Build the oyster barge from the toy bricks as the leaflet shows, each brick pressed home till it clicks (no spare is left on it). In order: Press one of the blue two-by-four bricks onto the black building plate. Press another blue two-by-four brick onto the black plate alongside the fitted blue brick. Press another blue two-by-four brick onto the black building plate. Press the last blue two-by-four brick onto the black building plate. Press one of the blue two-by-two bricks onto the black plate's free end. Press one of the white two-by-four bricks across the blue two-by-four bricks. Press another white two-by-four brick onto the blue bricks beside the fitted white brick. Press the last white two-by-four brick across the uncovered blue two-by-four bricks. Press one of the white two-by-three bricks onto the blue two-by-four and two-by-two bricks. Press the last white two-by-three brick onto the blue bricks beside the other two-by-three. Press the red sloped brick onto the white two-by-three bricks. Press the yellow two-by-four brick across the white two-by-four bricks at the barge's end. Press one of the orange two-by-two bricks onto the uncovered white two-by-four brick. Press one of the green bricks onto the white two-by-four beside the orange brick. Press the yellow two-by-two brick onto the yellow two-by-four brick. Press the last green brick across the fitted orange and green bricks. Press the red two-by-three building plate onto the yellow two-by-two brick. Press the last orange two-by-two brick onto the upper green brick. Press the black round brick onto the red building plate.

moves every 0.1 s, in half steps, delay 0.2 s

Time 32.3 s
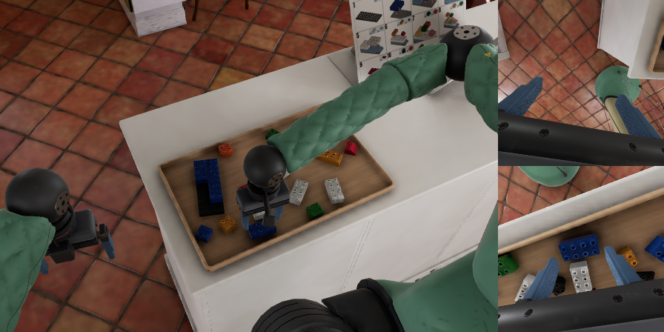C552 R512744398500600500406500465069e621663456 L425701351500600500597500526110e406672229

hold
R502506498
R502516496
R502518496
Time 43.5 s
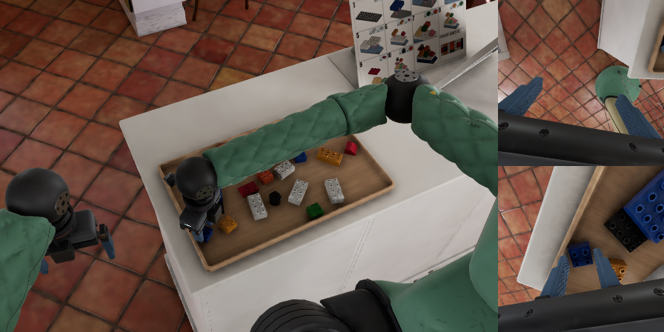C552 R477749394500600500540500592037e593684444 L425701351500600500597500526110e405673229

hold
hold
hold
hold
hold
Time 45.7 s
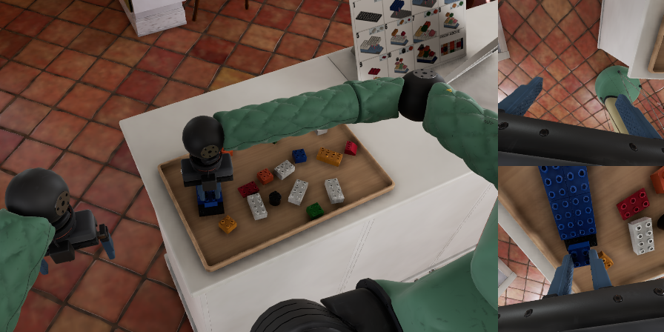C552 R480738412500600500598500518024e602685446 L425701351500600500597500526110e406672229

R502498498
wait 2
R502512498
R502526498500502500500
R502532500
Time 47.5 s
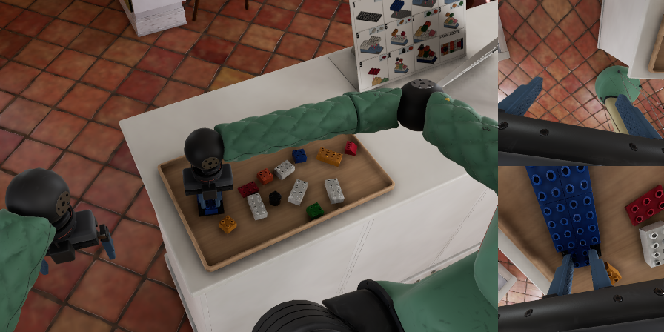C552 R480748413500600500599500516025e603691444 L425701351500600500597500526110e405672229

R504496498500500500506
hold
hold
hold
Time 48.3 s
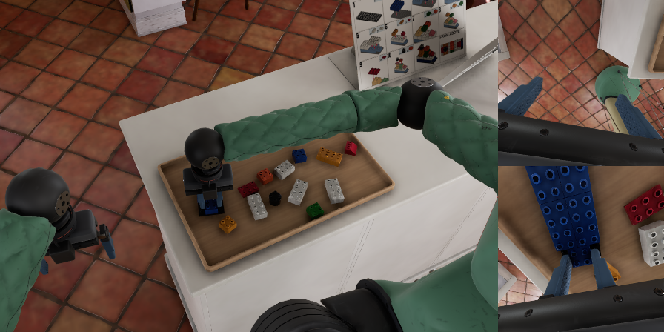C552 R480748413500600500599500516030e603690445 L425701351500600500597500526110e406672229

R528476500500496500500
R554486501500492500512
R584492503500490500500e565496518
R600496503500488500500e581496518
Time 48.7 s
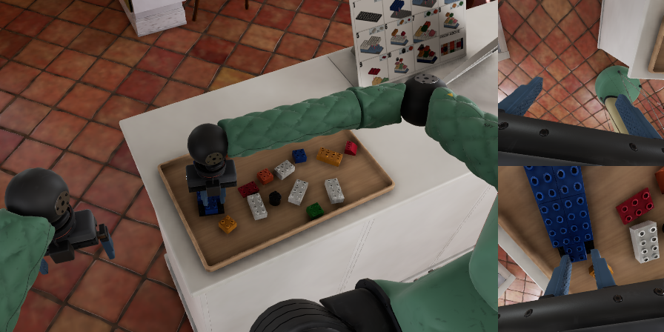C552 R484744413500600500598500518030e605689446 L425702351500600500597500526110e405672229

R596498503500486500500e575498514
R578500500500486500500e562498509
R554500499500490500500
R532500500500494500500
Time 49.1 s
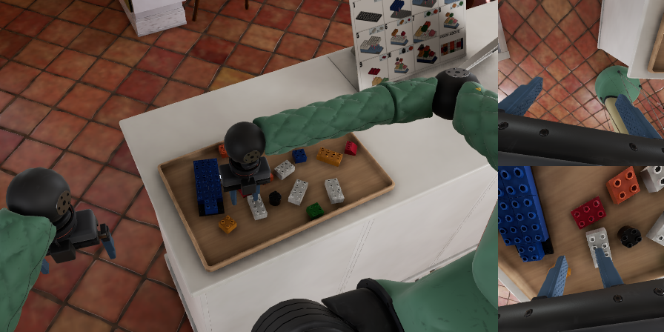C552 R503744414500600500596500528042e622688450 L425701351500600500597500526110e406672229

hold
R506496498500498498500
R502496498
hold
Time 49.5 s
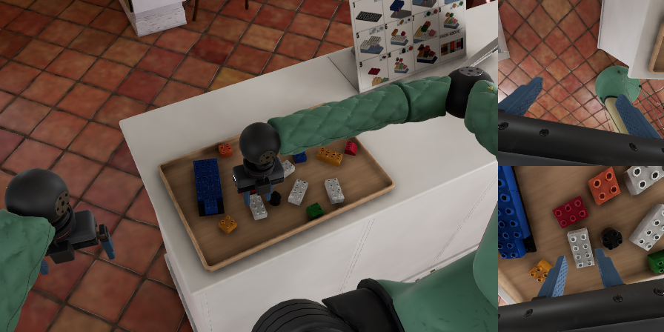C552 R509744414500600500595500531042e630688451 L425702351500600500596500526110e406672229

R504500498
R504512500
R504526500
R502530500
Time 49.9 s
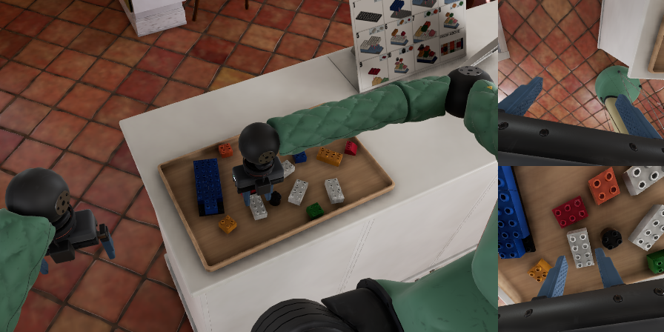C552 R509745414501600500595499532042e630687451 L425701351500600500597500526110e406672229

R502526498
R502518498
R502510498
R502502498
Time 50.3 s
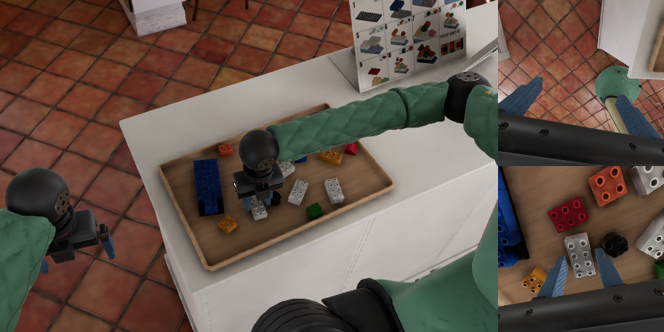C552 R509751414501600500595499532042e630691450 L425701351500600500597500526110e406672229

hold
R504498498500500502478
hold
hold
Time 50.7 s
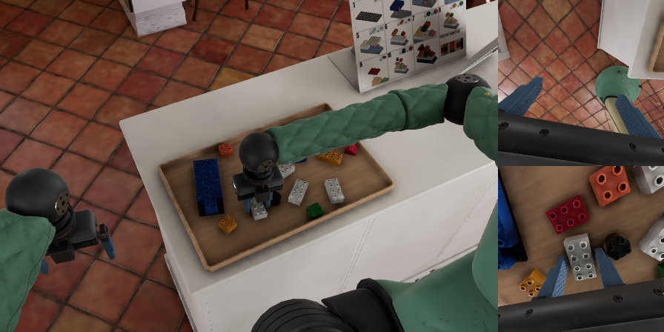C552 R509752414500600500595500532042e630692450 L425701351500600500597500526110e406672229

hold
hold
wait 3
R502484500
R502468500
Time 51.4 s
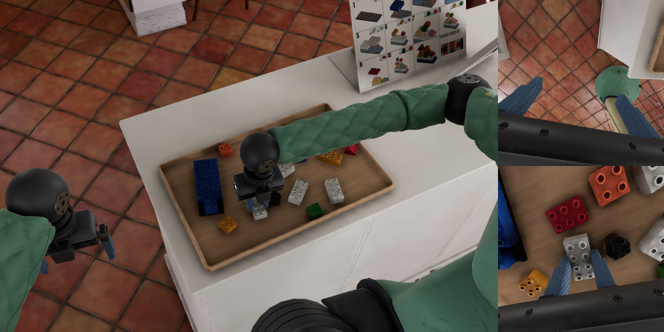C552 R509752414500600500595500532030e631692450 L425701351500600500597500526110e406672229

R500452500500498500500e485470509
R496446502500494500500e479468509
R483456511500480500500e474472507
R469476520500466500500e464476504
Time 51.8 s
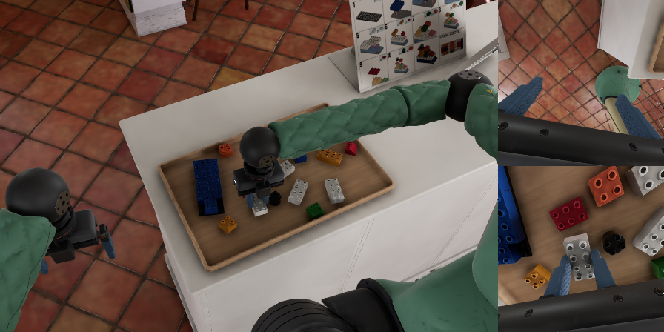C552 R509747414500600500595500532030e630688451 L425701351500600500597500526110e406672229

R454492532500454500500
R444496539500442500500
R438496543500436500500
R438496543502436502500
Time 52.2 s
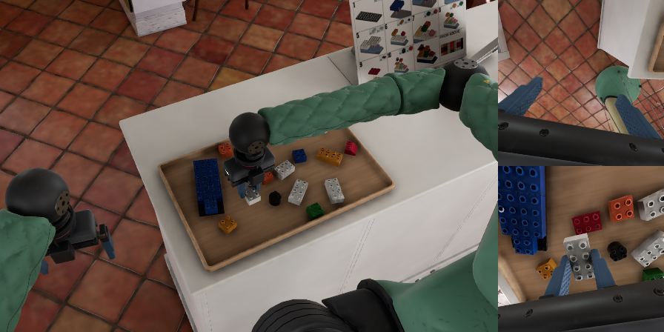C552 R502741419500600500585500553030e624682452 L425701351500600500597500526110e406673229

R442498539502438502500
R446498535500436502500e442478493
R454496532500436502500
R462494528502438502500
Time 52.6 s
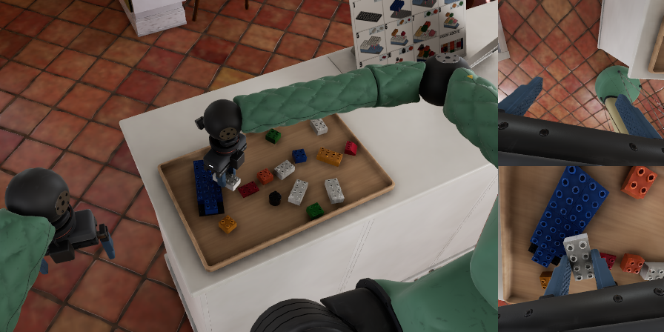C552 R488741428501600500550500586030e613678451 L425702351500600500597500526110e406673229

R469496522502440502500
R477496517502446500500
R485496509500460500500
R494496506500474500500
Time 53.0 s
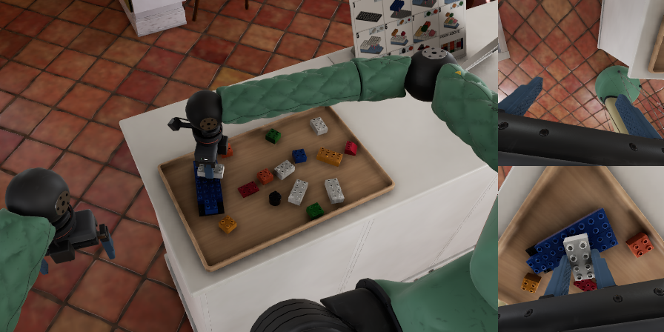C552 R479741435500600500506500600030e605674450 L425701351500600500597500526110e406673229

R500500502
R502504500e486500495
R502502498500500502500
hold
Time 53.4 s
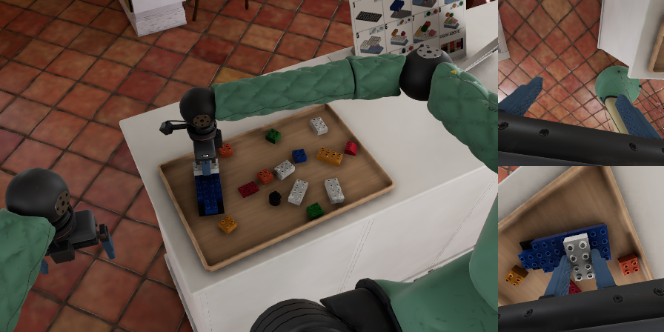C552 R476741436500600500484500599030e602673450 L425701351500600500597500526110e406673229

hold
hold
R504506498
R504514498
R504514500
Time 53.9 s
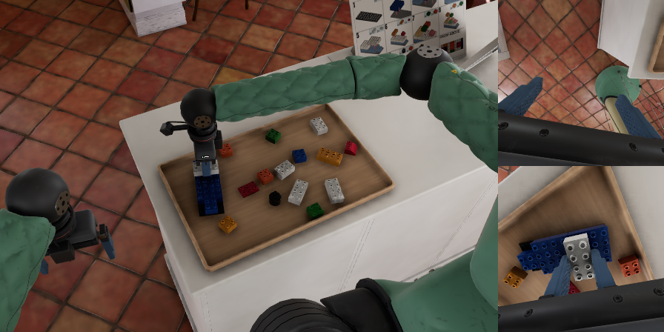C552 R476742436500600500484500599030e602672450 L425701351500600500597500526110e406672229

R502508500
R502510498
R502514496
R502520498
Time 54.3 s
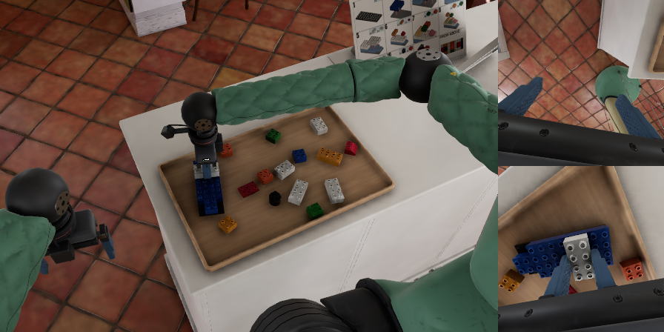C552 R476745437500600500484500599030e602674449 L425701351500600500597500526110e406672229

R502528498
R502532498
R504534498
R504532498
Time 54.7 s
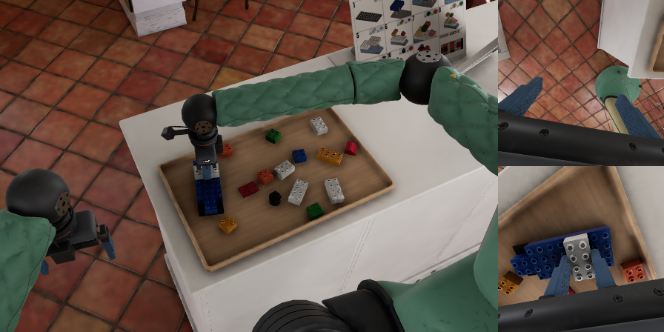C552 R476746437500600500484500599031e602675449 L425701351500600500597500526110e406672229

hold
hold
R504514496
R504500496500500498510
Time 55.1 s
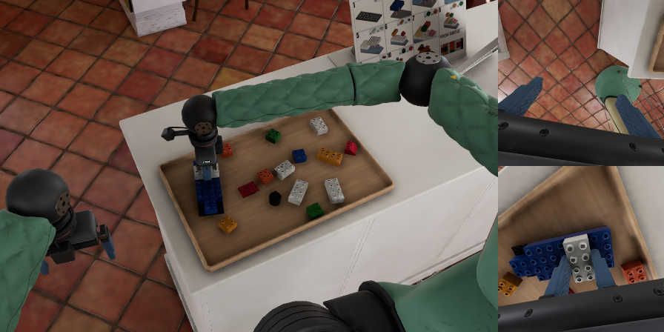C552 R476747437499600500484500599030e602676449 L425701351500600500597500526110e405672230

R504498496500500498506
R504496496500500500500
hold
R504494496
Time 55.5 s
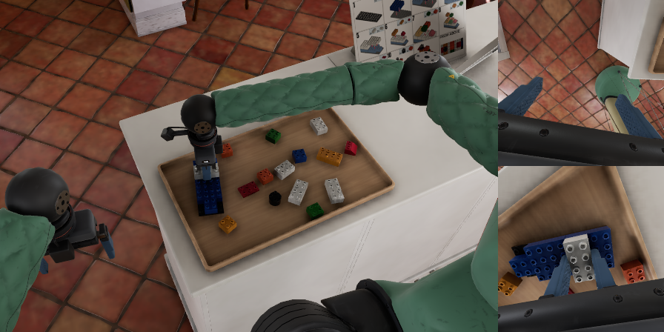C552 R476747437500600500484500599030e602675449 L425702351500600500597500526110e405672230

R504482496
R502470498e488486499
R504464498e490480501
R512464499
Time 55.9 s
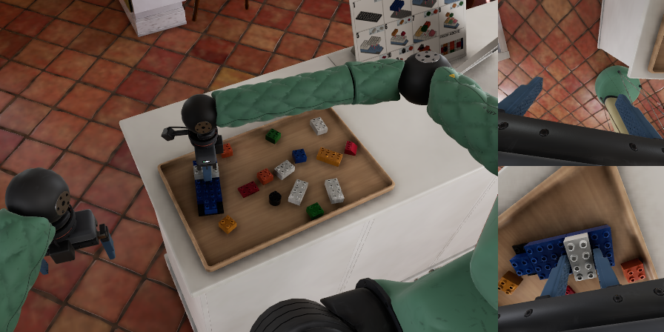C552 R476745436500600500484500599036e602675449 L425701351500600500597500526110e406673229

R534474496
R559492491500498500538
R583502489
R599502487e577504514
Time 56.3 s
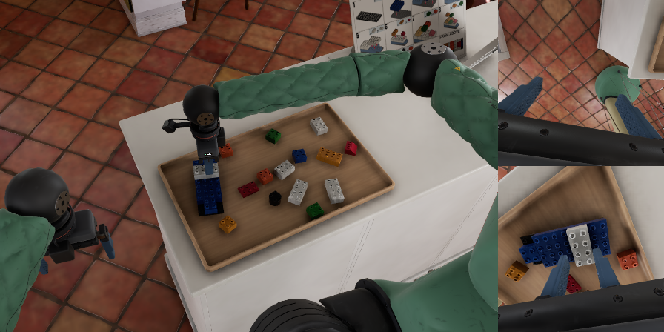C552 R479739436500600500484500599036e605671451 L425702351500600500597500526110e406673229

R607504488e583502513
R603504486e582506508
R605506486e588504507
R603504486498498500500
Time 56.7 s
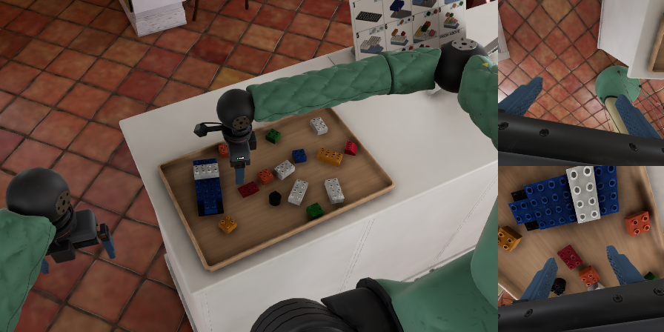C552 R496740434500600500483499599074e624671455 L425701351500600500597500526110e406672229

R607504486
R607504486
R607504488500498498500
R603504488e587494491
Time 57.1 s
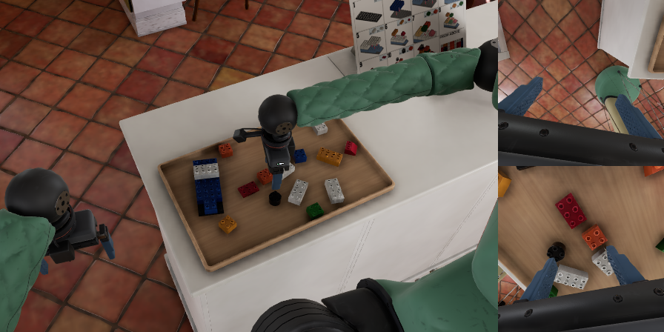C552 R522741431499600500482500598074e645671456 L425701351500600500596500526110e406673229

R601504488e587492487
R595502487e585492485
R581504488
R565504492500498500500
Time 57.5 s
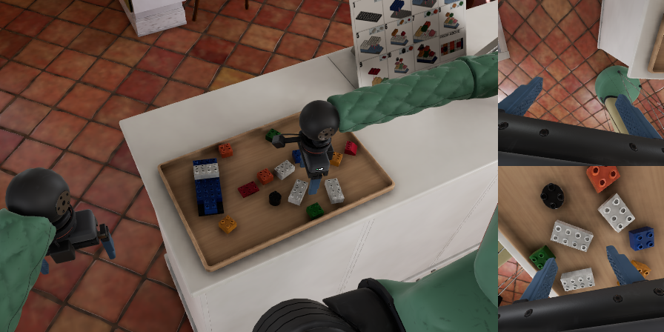C552 R544743429500600500482500598074e667670453 L425701351500600500597500526110e406673229

R542502494
R526502495
R512500497
hold
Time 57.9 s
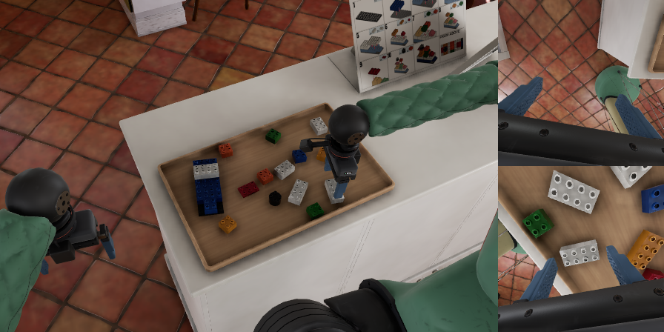C552 R558744427500600500481500598074e681670450 L425701351500600500597500526110e406673229

hold
R504512498
R504526498
R502532498
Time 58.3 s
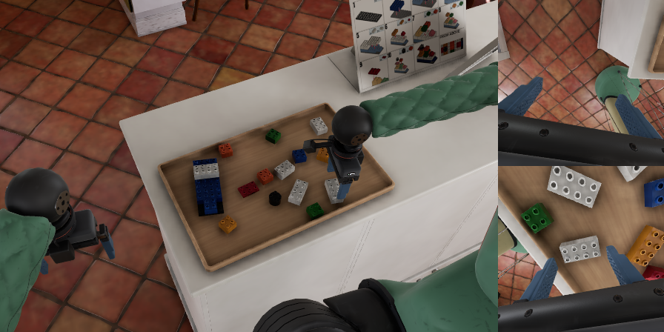C552 R559744427500600500481500598074e682670449 L425702351500600500597500526110e406673229

R502528498
R502520498
R502510498
hold
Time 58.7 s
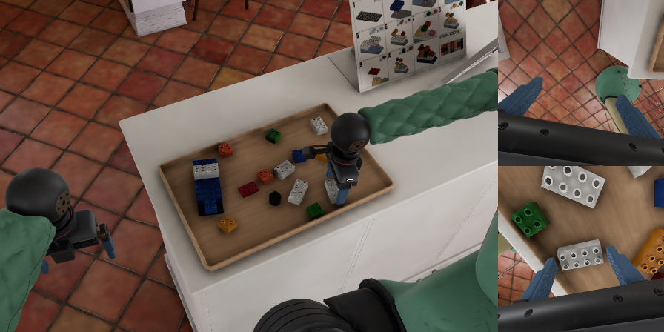C552 R559750427500600500481500598074e682673449 L425701351500600500597500526110e406673229

hold
R502498498500500500478
hold
hold
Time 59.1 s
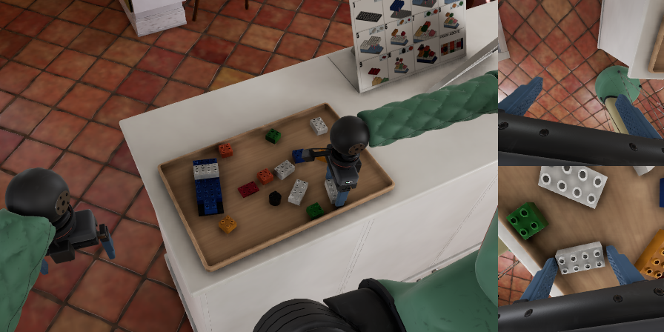C552 R559752427500600500481500598074e682674448 L425701351500600500597500526110e406673229

hold
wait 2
R502482498
R500462500500502500500
R494440502500506500500e489472509
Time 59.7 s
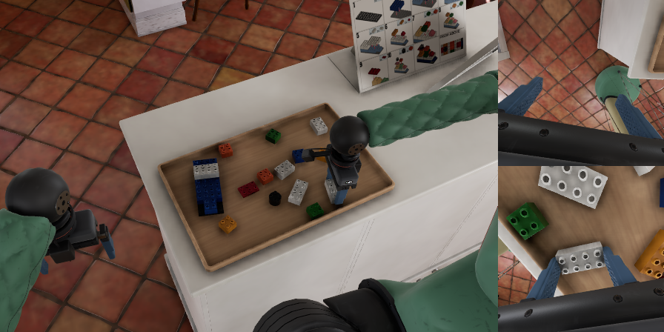C552 R559752427500600500481500598062e682674448 L425701351500600500597500526110e406673229

R484426503500512500500e479466513
R462438506500524500500e457476518
R441464511500534500500
R427484514500538500500
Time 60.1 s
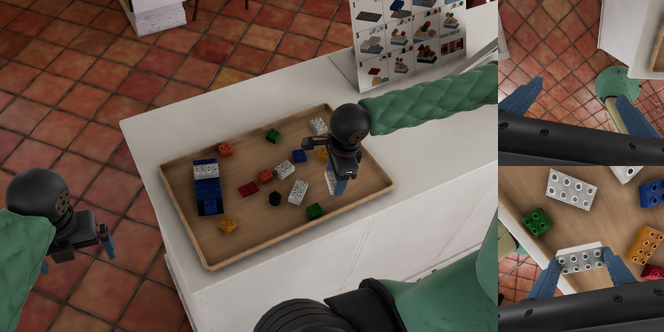C552 R557741428500600500485500599062e680669450 L425701351500600500597500526110e406672229

R421492516500538500500
R419498518500538500500
R419498518500538502500e413510511
R421498516502538502500e413512507
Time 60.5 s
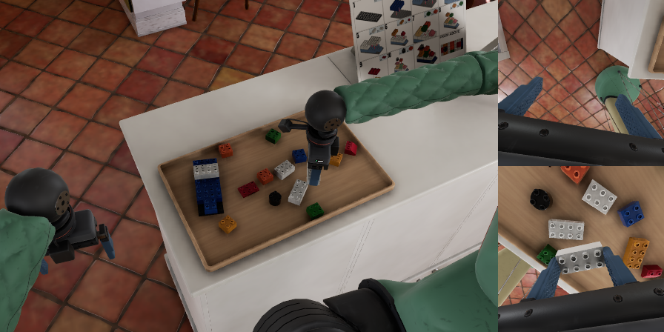C552 R542736431501600500512500599062e665669454 L425702351500600500597500526110e406672229

R421496516502540500500e414514505
R421498514500538500500e414518501
R419496516500538502500e414514499
R419496518502540502500
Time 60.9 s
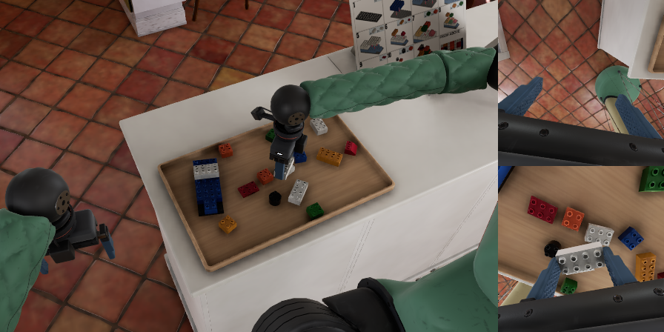C552 R524736434501600500541500591062e648672455 L425701351500600500597500526110e406673229

R421498518502538500500
R419496516500538500500
R419496516500540500500
R423498516502538502500e415508485
